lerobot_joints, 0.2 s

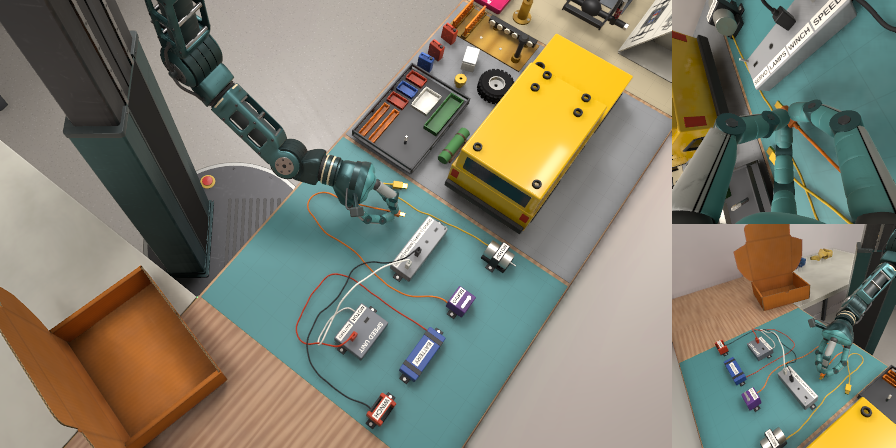R joints 38 -10 72 139 -32 35, 440 -183 849, 71 -22 -67, -64 19 -74, 4, tips 0 -3 149, 12 7 152, -13 7 152. Torso joints 811. Base. Camera 318 -731 2056, 0 39 -92, 100 -1 0
{"j1.pos": 37.7, "j2.pos": -9.9, "j3.pos": 72.3, "j4.pos": 139.0, "j5.pos": -32.2, "j6.pos": 35.1, "grip.pos": 3, "thumb_x.pos": 0.0, "thumb_y.pos": -2.7, "thumb_z.pos": 149.0, "index_x.pos": 11.9, "index_y.pos": 6.9, "index_z.pos": 152.0, "middle_x.pos": -12.9, "middle_y.pos": 7.4, "middle_z.pos": 151.9, "t1.pos": 811.2, "forward.pos": 0.0, "left.pos": 0.0, "turn_left.pos": 0.0}

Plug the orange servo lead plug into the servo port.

{"j1.pos": 37.9, "j2.pos": -10.3, "j3.pos": 73.5, "j4.pos": 137.6, "j5.pos": -33.1, "j6.pos": 34.8, "grip.pos": 0, "thumb_x.pos": 0.0, "thumb_y.pos": -2.3, "thumb_z.pos": 148.7, "index_x.pos": 2.1, "index_y.pos": 1.6, "index_z.pos": 146.8, "middle_x.pos": -3.6, "middle_y.pos": 1.9, "middle_z.pos": 147.2, "t1.pos": 811.2, "forward.pos": 0.0, "left.pos": 0.0, "turn_left.pos": 0.0}
